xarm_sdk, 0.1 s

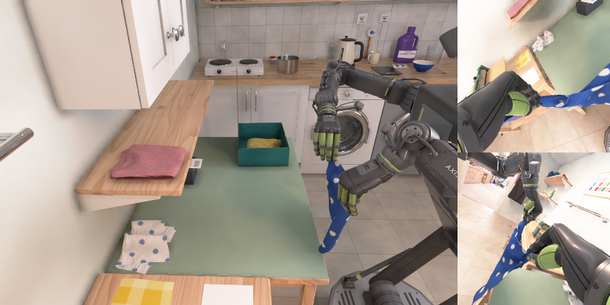R 381 35 1124, 2 50 -86, 19 85 50, 0, tips 15 40 124, 21 51 126, 4 48 125, -13 46 122, -28 49 109. L 385 244 1113, 0 0 -100, -100 -1 0, 0, tips 15 -42 124, 22 -53 126, 5 -44 124, -12 -47 122, -28 -49 110. Base. Camera 646 852 1625, 6 -86 -51, -100 -5 -3
right.set_servo_cartesian([380.7, 34.9, 1123.7, 150.1, -4.5, 170.2])
right.set_gripper_position(0)
right.move_thumb(15.0, 40.2, 124.4)
right.move_index(20.9, 51.1, 125.8)
right.move_middle(4.0, 47.7, 124.7)
right.move_ring(-12.6, 46.5, 121.9)
right.move_little(-28.0, 49.3, 109.4)
left.set_servo_cartesian([385.1, 244.2, 1112.9, 179.8, 0.1, -89.7])
left.set_gripper_position(0)
left.move_thumb(15.3, -42.4, 124.2)
left.move_index(22.2, -52.6, 126.4)
left.move_middle(5.4, -44.2, 124.3)
left.move_ring(-12.4, -47.3, 121.7)
left.move_little(-27.8, -49.1, 109.5)
base.move(0.0, 0.0, 0.0)

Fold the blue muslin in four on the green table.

right.set_servo_cartesian([384.0, 34.4, 1122.6, 150.1, -4.7, 170.3])
right.move_thumb(20.8, 78.8, 102.2)
right.move_index(18.9, 27.2, 113.6)
right.move_middle(4.9, 38.4, 119.5)
right.move_ring(-12.6, 47.0, 121.9)
right.move_little(-27.8, 49.6, 109.4)
left.set_servo_cartesian([388.7, 243.7, 1111.8, 179.7, 0.1, -89.7])
left.move_thumb(20.0, -79.9, 102.4)
left.move_index(18.9, -27.7, 114.3)
left.move_middle(4.9, -35.6, 118.5)
left.move_little(-27.8, -49.9, 109.5)
base.move(-2.2, 0.3, 0.1)
